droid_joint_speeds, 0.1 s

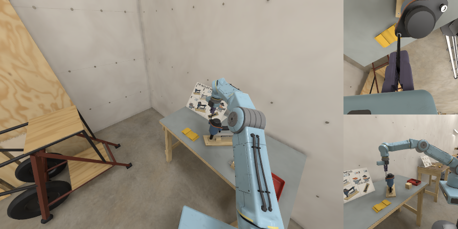R joints -9 55 13 44 -41 98 -142, 719 164 1089, -1 0 -100, -76 -65 1, 4. Torso joints 583. Camera 20 214 1582, 73 27 -63, 34 -94 0

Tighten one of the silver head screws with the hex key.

[-0.12, 0.01, -0.33, -0.08, 0.28, 0.02, 1.83, 1.00, 0.000]
